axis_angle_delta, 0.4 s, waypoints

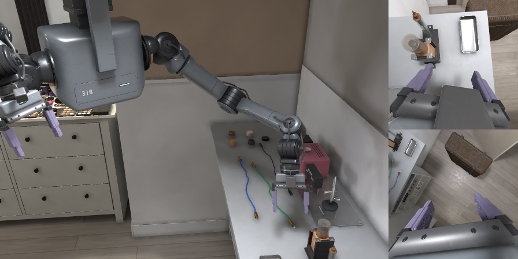R 357 -277 539, 23 17 -96, 30 -95 -10, 94. L 585 422 153, 39 -27 -88, -68 -73 -7, 94. Base. Camera 1224 -345 962, -76 46 -46, 53 85 -3

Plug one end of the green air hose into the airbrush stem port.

right position: 0.0 0.0 0.0
left position: -6.6 8.7 -4.7; rotation: 0.03 0.39 0.92 23.5
base: 0.0 0.0 0.0
